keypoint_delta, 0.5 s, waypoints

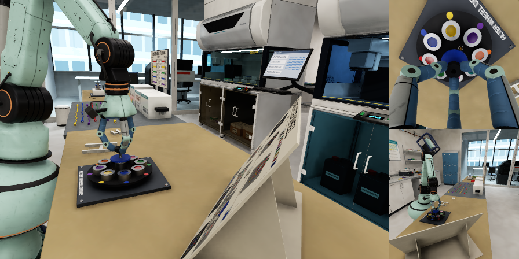R -202 229 607, 0 100 0, -58 0 82, 23, tips 0 -21 145, 17 10 145, -16 9 145. Base. Camera 328, 1 27 96, 100 -4 0

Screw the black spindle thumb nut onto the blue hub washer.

R499496501492501511509501488t500510496i487493494m512493494 B500500500
